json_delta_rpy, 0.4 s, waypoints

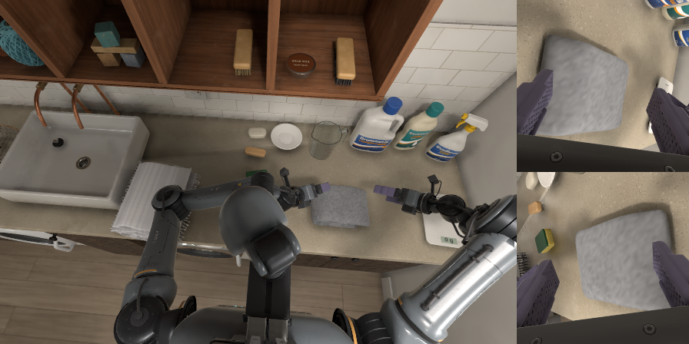R 488 -414 157, 44 63 -64, 1 -72 -69, 94. L 483 -161 157, 47 -61 -64, 2 -72 70, 94. Base. Camera 112 12 1026, 44 4 -90, 8 -100 0

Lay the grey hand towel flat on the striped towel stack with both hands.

{"right": {"position": {"x": -3.6, "y": 0.2, "z": -57.1}, "rotation": {"roll": -0.2, "pitch": 0.1, "yaw": 0.3}, "grip": 0.94}, "left": {"position": {"x": 2.9, "y": 0.2, "z": -57.6}, "rotation": {"roll": 0.7, "pitch": 0.0, "yaw": -0.7}, "grip": 0.94}, "base": {"forward": 0.2, "left": -0.5, "turn_left": 0.0}}
